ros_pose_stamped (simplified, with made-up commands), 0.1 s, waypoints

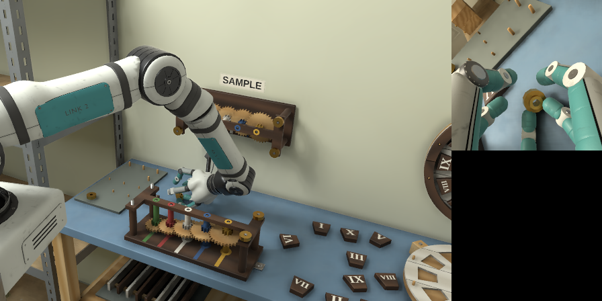R 623 -216 36, 43 74 -51, -26 -44 -86, 42, tips 0 -31 147, 30 -10 147, 15 24 146, -14 24 146, -30 -10 146. Base. Camera -422 -462 688, 90 10 -43, 14 -99 6
pose: {position: {x: 0.6233, y: -0.2155, z: 0.0361}, orientation: {x: -0.838, y: 0.227, z: -0.128, w: 0.479}}
gripper: {position: 0.0424}
thumb: {thumb_x: 0.0000, thumb_y: -0.0310, thumb_z: 0.1468}
index: {index_x: 0.0297, index_y: -0.0097, index_z: 0.1468}
middle: {middle_x: 0.0152, middle_y: 0.0243, middle_z: 0.1463}
ring: {ring_x: -0.0140, ring_y: 0.0240, ring_z: 0.1457}
little: {little_x: -0.0298, little_y: -0.0099, little_z: 0.1462}
base: {forward: 0.0000, left: 0.0000, turn_left: 0.000}

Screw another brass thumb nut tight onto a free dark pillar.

pose: {position: {x: 0.6187, y: -0.2231, z: 0.0338}, orientation: {x: -0.846, y: 0.228, z: -0.126, w: 0.466}}
gripper: {position: 0.0410}
thumb: {thumb_x: 0.0000, thumb_y: -0.0301, thumb_z: 0.1460}
index: {index_x: 0.0293, index_y: -0.0098, index_z: 0.1470}
middle: {middle_x: 0.0041, middle_y: 0.0271, middle_z: 0.1429}
ring: {ring_x: -0.0065, ring_y: 0.0268, ring_z: 0.1435}
little: {little_x: -0.0299, little_y: -0.0100, little_z: 0.1462}
